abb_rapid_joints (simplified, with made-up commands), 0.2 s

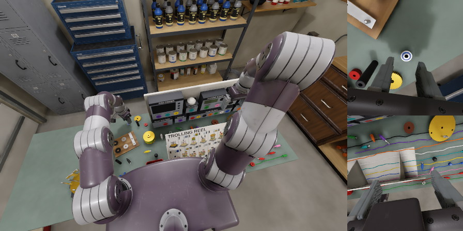R joints 37 19 0 115 0 45 -37, 347 -403 353, 0 0 -100, 0 -100 0, 94. L joints 3 76 8 59 0 37 -50, 568 212 58, 0 0 -100, 73 68 0, 42. Torso joints 892. Base. Camera 11 -16 895, 53 -12 -84, -22 -98 0
T_ROB_R: MoveAbsJ [36.9,19.4,0.4,114.9,0.1,45.3,-36.9], v10, fine, tool0;
T_ROB_R: g_MoveTo 94.0;
T_ROB_L: MoveAbsJ [2.6,75.6,8.0,59.3,-0.3,36.8,-49.7], v10, fine, tool0;
T_ROB_L: g_MoveTo 42.1;
Set_torso [892.1];
Set_base [0.0,0.0,0.0];

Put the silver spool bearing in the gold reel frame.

T_ROB_L: MoveAbsJ [2.8,78.0,7.8,57.4,-0.3,36.7,-49.6], v60, fine, tool0;
